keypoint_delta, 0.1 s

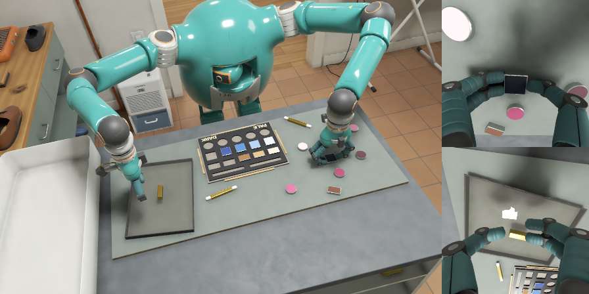R -307 790 579, 0 100 0, -37 0 93, 27, tips 0 -23 129, 12 21 130, -12 22 130. L 255 867 704, 0 100 0, 98 0 18, 28, tips 0 23 130, 12 -22 131, -12 -22 131. Base. Camera 877, -7 74 67, 100 10 0

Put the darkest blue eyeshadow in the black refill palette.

R500500500500501500500501500t500501500i500499500m500500500 L501505500495500500504500502t500498497i500501498m500501498 B500500500
